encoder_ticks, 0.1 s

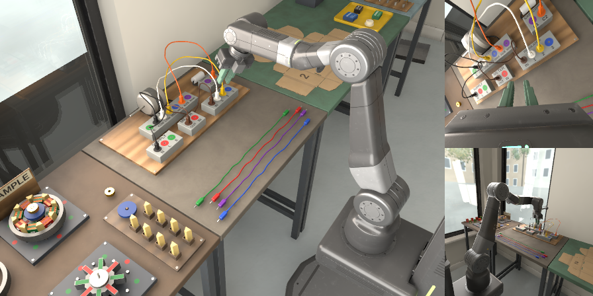R joints 3 28 65 9 65 25, 658 -69 1006, 39 11 -91, -45 -84 -30, 19. Torso joints 305. Base. Camera -49 845 1839, 44 -55 -71, -80 -60 -3
2086,2368,2783,2147,2787,2336,19,305,0,0,2048

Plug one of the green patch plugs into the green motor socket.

2040,2346,2809,2166,2828,2459,19,305,0,0,2048
